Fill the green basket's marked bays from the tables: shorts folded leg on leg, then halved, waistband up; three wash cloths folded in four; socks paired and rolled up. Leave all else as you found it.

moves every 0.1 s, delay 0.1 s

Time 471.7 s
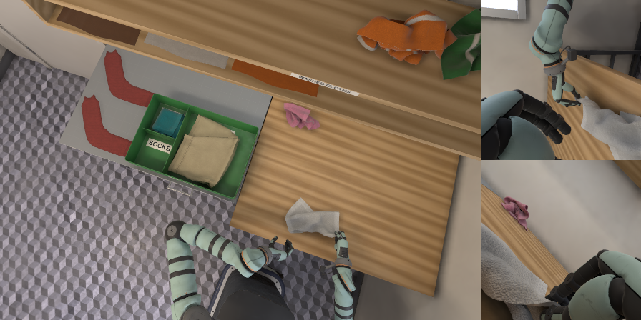C577 R600812237510585552516447583000t513530606i519543606m504542607e597812124 L534775233527577559409500542030t512482605i518439606m504440606e438764241

R499478500498498501500
R499476500497496501500
R498475501496493500500
R497474502496490500500
R497473503496488500500
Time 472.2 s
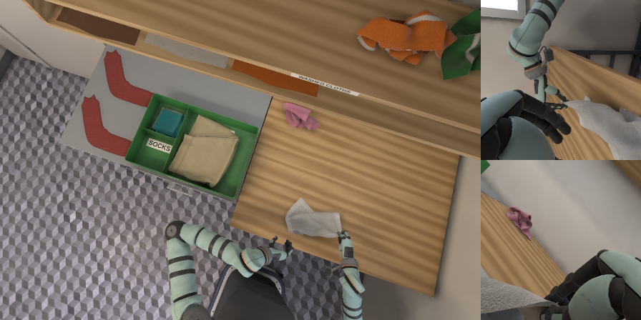C577 R599800237505588548509452587000t513530606i519543606m504542607e605807131 L534775233527577559409500542030t512482605i518439606m504440606e438764241

R495472503496486499500
R494472504495485499500
R494471505495485500500
R493471505495485500500
R492471506495485500500
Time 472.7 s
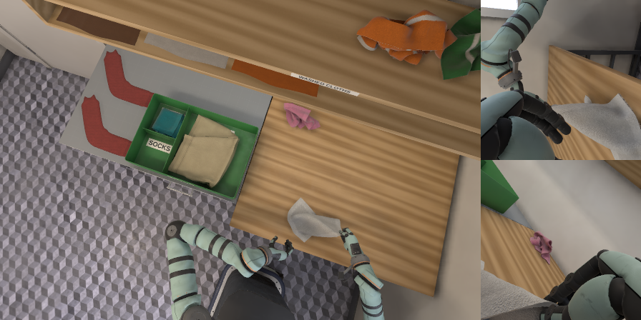C577 R597785240494592540484460590000t514530606i519543606m504542607e620793140 L534775233527577559409500542030t512482605i518439606m504440606e438764241

R492471506495485500500
R492472506496485499500e508475524
R492473506497484499500
R492473506497484498500
R492474507497485498500
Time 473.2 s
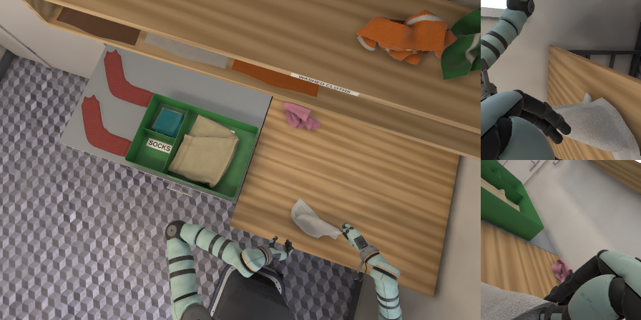C577 R593772243487595530460467586000t514529606i519543606m504542607e627777152 L534775233527577559409500542030t512482605i518439606m504440606e438764241

R492474507497485498500
R492475507497485498500
R492476507497485498500
R492476506498485498500
R493477506498486498500
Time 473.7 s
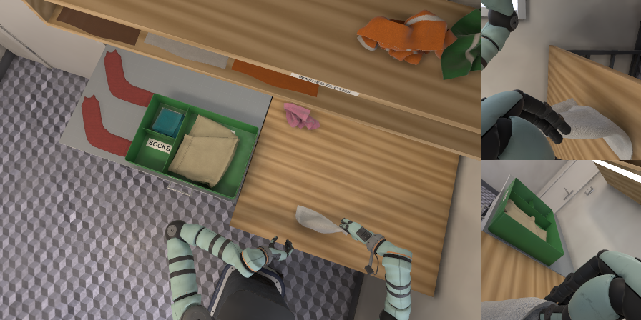C577 R588757248483597518433475570000t514529606i519543606m504542606e627763165 L534775233527577559409500542030t512482605i518439606m504440606e438764241

R494478506498487498500 L499498499
R495479504498488498500
R495480503499489498500
R496481503499489498500
R496483503499490498500
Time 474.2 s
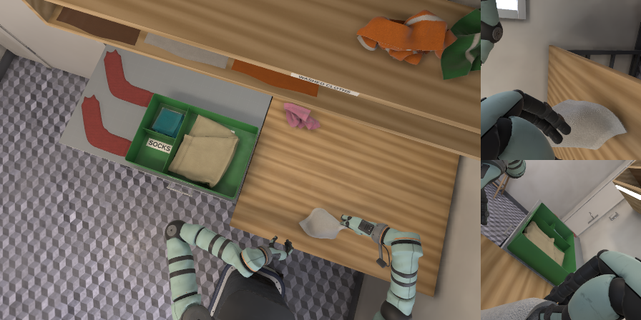C577 R585746251483598511417480552000t515529606i519543606m504541606e622750176 L534775233527577559409500542030t512482605i518439606m504440606e437763241

R497483502500491499500
R498485501500492499500
R498491500
R499496499500499499500
hold
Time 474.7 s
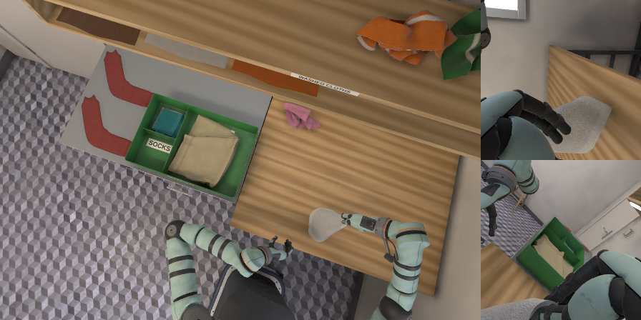C577 R584740252484598508410482541000t515529606i519543606m504541606e618741182 L534775233527577559409500542030t512482605i518439606m504440606e437763241

hold
hold
hold
hold
R499499499
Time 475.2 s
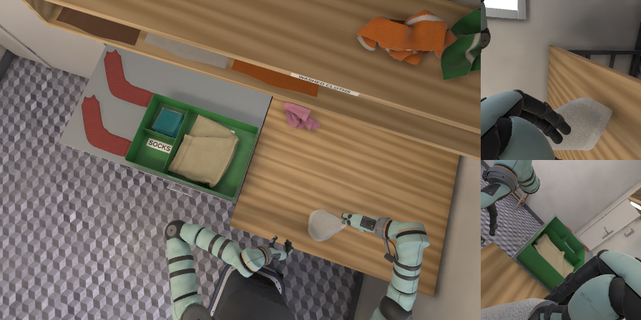C577 R584740252484598507410483541000t515529606i519543606m504541606e618741182 L534775233527577559409500542030t512482605i518439606m504440606e437763241

hold
hold
R499498498
hold
hold
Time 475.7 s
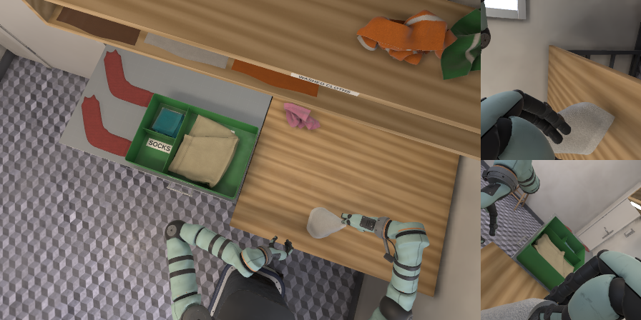C577 R584740252484598508410483541000t515529606i519543606m504541606e618741182 L534775233527577559409500542030t512482605i518439606m504440606e437763241

hold
hold
hold
hold
hold
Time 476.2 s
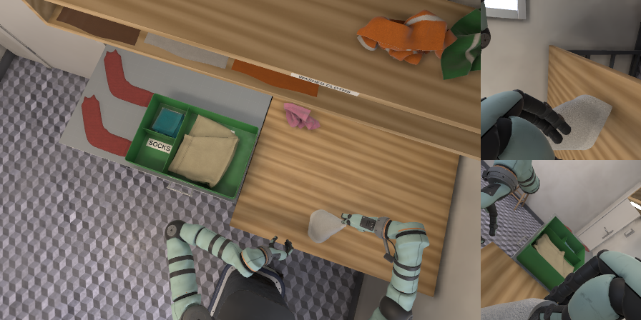C577 R584740252484598508410483541000t515529606i519543606m504541606e618741182 L534775233527577559409500542030t512482605i518439606m504440606e437763241

hold
hold
hold
hold
hold
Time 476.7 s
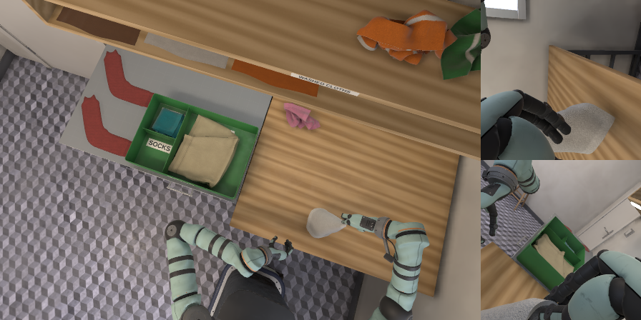C577 R584740252484598508410483541000t515529606i519543606m504541606e618741182 L534775233527577559409500542030t512482605i518439606m504440606e437763241

hold
hold
hold
hold
hold
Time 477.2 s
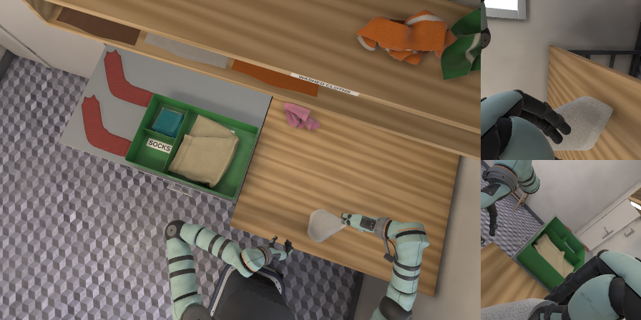C577 R584740252484598508410483541000t515529606i519543606m504541606e618741182 L534775233527577559409500542030t512482605i518439606m504440606e437763241

hold
hold
hold
hold
hold
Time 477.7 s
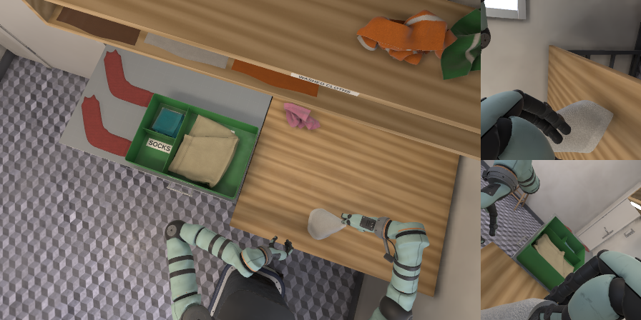C577 R584740252484598508410483541000t515529606i519543606m504541606e618741182 L534775233527577559409500542030t512482605i518439606m504440606e437763241

hold
hold
hold
hold
hold
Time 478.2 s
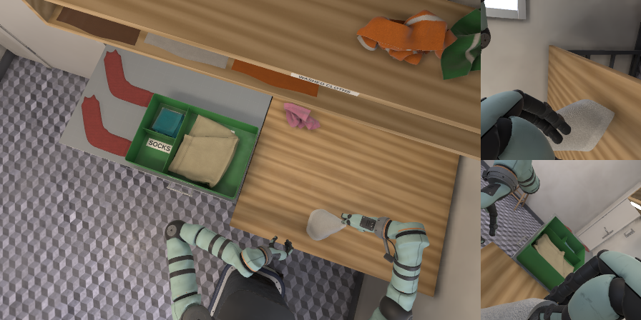C577 R584740252484598508410483541000t515529606i519543606m504541606e618741182 L534775233527577559409500542030t512482605i518439606m504440606e437763241

hold
hold
hold
hold
hold
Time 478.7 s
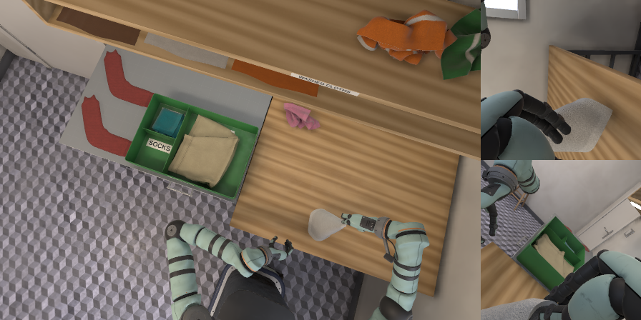C577 R584740252484598508410483541000t515529606i519543606m504541606e618741182 L534775233527577559409500542030t512482605i518439606m504440606e437763241

hold
hold
hold
hold
hold
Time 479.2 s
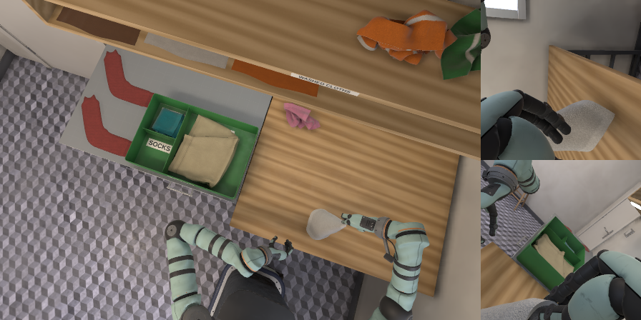C577 R584740252484598508410483541000t515529606i519543606m504541606e618741182 L534775233527577559409500542030t512482605i518439606m504440606e437763241

hold
hold
hold
R499498499499504500500
R499498499499509500500
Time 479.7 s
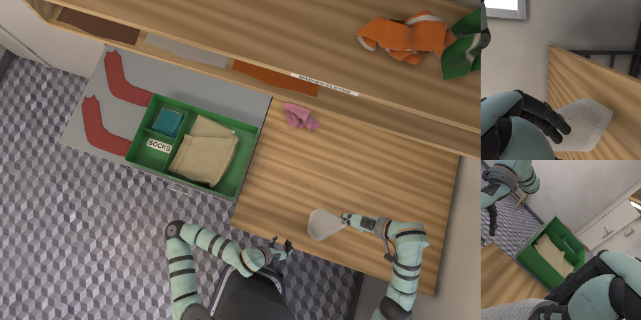C577 R584740252484599507411483542000t515529606i519543606m504541606e618741182 L534775233527577559409500542030t512482605i518439606m504440606e437763241

R499499499499512500500
R499499499499512500500
R499498499499512499500
R499498500498513499500e502502498
R499498500498514499500
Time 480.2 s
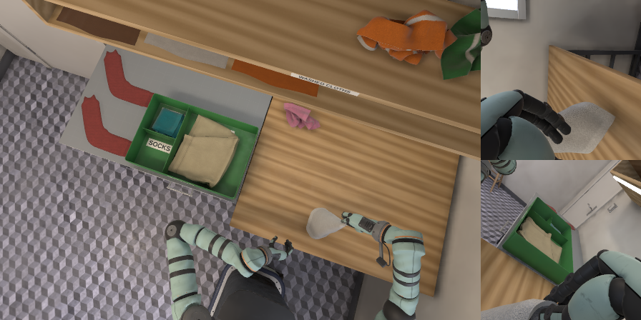C577 R584740252487599508422485561000t514529606i519543606m504541606e621742179 L534775233527577559409500542030t512482605i518439606m504440606e437763241

R498498499499514499500
R498498499499514500500
R499498499498514500500
R499498500498514499500
R499498500499515499500
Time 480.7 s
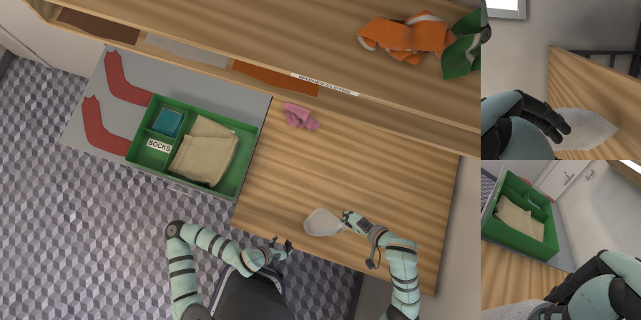C577 R584740252490599508442488581000t514529606i519543606m504541606e623742176 L534775233527577559409500542030t512482605i518439606m504440606e437763241

R498498500499515499500
R498498499498515499500
R499498499498515499500
R499498500498515500500
R499498500498515500500
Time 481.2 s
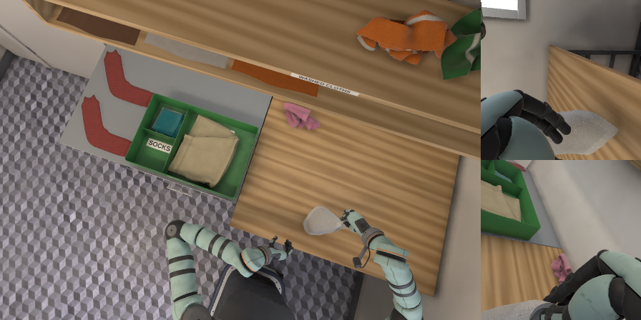C577 R583740253494600506468492594000t513529606i519543606m504542606e625738175 L534775233527577559409500542030t512482605i518439606m504440606e437763241

R499498499498515499500
R498498499499515499500
R498498500499515499500
R499498500498514499500e494493506
R499498500498514499500
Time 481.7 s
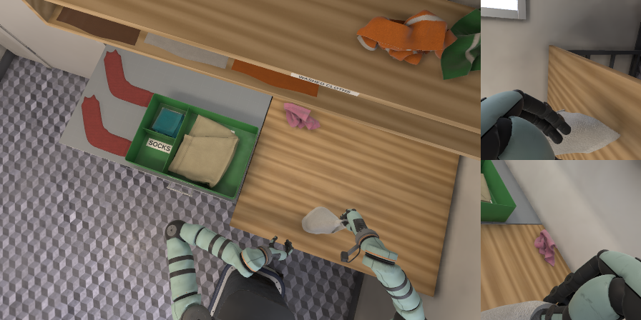C577 R583740253497600504496496600000t513529606i519542606m504542606e624732175 L534775233527577559409500542030t512482605i518439606m504440606e438763241

R498498500499513499500
R498498499499513499500
R499498499498513499500
R499498499498512499500
R499498499499511500500
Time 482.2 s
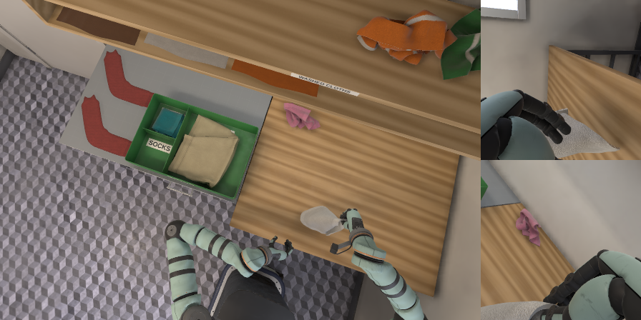C577 R582740254499600501522499598000t512529606i519542606m504542606e621726177 L534775233527577559409500542030t512482605i518439606m504440606e437763241

R500498500499510500500
R500498499499506499500
hold
hold
hold
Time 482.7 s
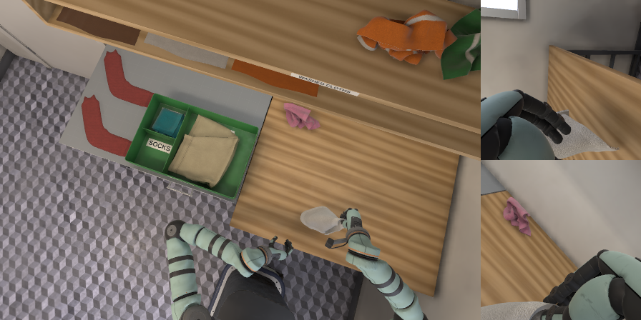C577 R582740254500600500533500594000t512529606i518542605m504542606e619723178 L534775233527577559409500542030t512482605i518439606m504440606e437763241

hold
hold
hold
hold
hold
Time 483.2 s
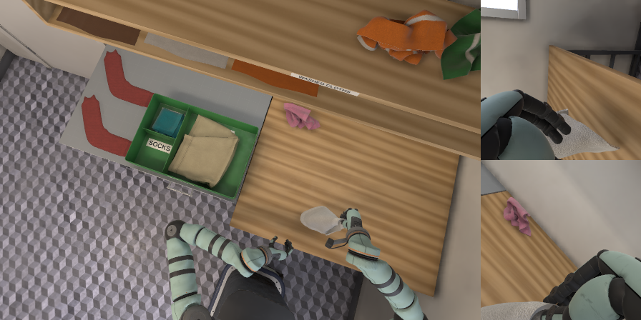C577 R582740254500600500533500594000t512529606i518542605m504542606e619723178 L534775233527577559409500542030t512482605i518439606m504440606e437763241

hold
hold
hold
hold
hold
hold
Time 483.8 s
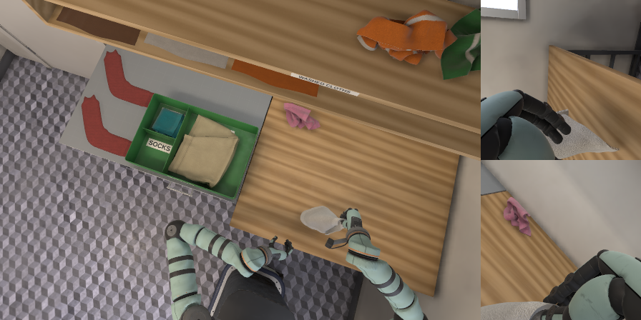C577 R582740254500600500533500594000t512529606i518542605m504542606e619723178 L534775233527577559409500542030t512482605i518439606m504440606e437763241

hold
R500498498498500497500
R500498498495500493500
R500499498494500491500
R500499497493500490500
R500498496493500490500
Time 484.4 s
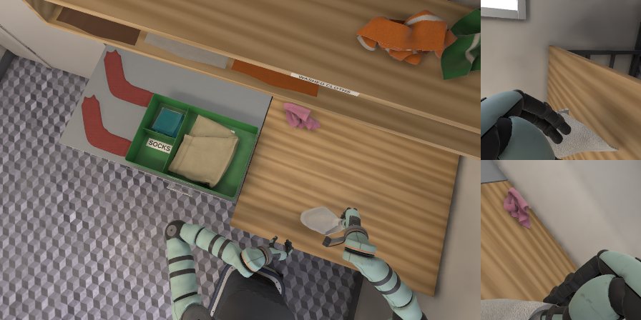C577 R583740253509599494533503594000t512529606i518542605m504542606e617720180 L534775233527577559409500542030t512482605i518439606m504440606e437763241

R500498496493499490500
R501499497492499489500
R501499497492499489500
R501499496492499489500
R501499496492500488500
